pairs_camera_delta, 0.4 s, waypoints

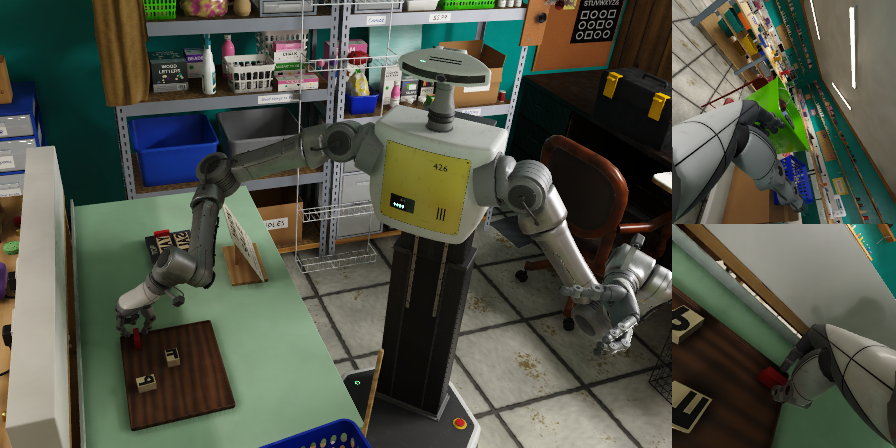R -517 279 1663, -13 78 62, -94 10 -32, 14, tips 15 30 134, 16 72 135, 7 47 80, -11 44 71. L 453 163 1162, -91 5 -40, -32 -71 63, 104, tips 9 10 133, 25 -112 135, 6 -113 135, -11 -113 131. Base. Camera 1199, 6 -84 -53

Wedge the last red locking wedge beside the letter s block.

R: position x=+0 y=+3 z=+2 rotation rx=+0.0 ry=+0.0 rz=+0.1 grip=-1 thumb thumb_x=+0 thumb_y=+0 thumb_z=+0 index index_x=+0 index_y=-1 index_z=+0 middle middle_x=+0 middle_y=+0 middle_z=-1 ring ring_x=+0 ring_y=+0 ring_z=+0 | L: position x=+0 y=+0 z=+0 rotation rx=-0.1 ry=+0.0 rz=+0.0 | base forward=+0 left=+0 turn_left=+0.0
